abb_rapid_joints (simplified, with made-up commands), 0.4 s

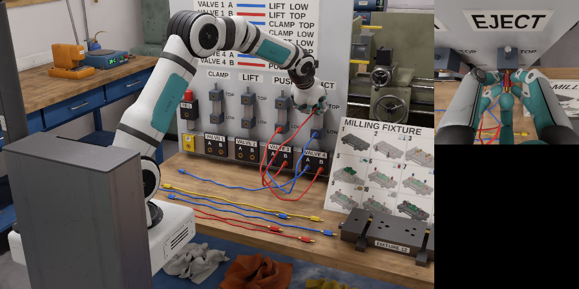R joints 19 31 83 24 31 108, 788 -191 281, 63 0 -78, -63 -59 -51, 25, tips 0 -24 146, 23 -7 147, 9 13 146, 12 -17 93, -15 -5 146. Torso joints 716. Base. Camera -719 -664 799, 81 45 -38, 47 -88 -3
MoveAbsJ [18.6,30.8,83.2,23.6,30.5,108.4], v10, fine, tool0;
g_MoveTo 24.9;
Set_thumb [0.0,-24.3,146.2];
Set_index [23.0,-7.3,146.6];
Set_middle [9.1,13.3,146.2];
Set_ring [12.3,-17.0,93.3];
Set_little [-15.3,-5.0,146.1];
Set_torso [715.9];
Set_base [0.0,0.0,0.0];

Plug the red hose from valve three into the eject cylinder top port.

MoveAbsJ [18.7,30.4,84.0,23.9,30.2,108.0], v10, fine, tool0;
g_MoveTo 23.1;
Set_thumb [0.0,-24.5,146.3];
Set_index [22.5,-7.0,146.9];
Set_middle [7.8,10.3,146.5];
Set_ring [12.0,-16.7,94.0];
Set_little [-14.0,-4.7,146.0];
Set_base [0.1,0.0,0.0];
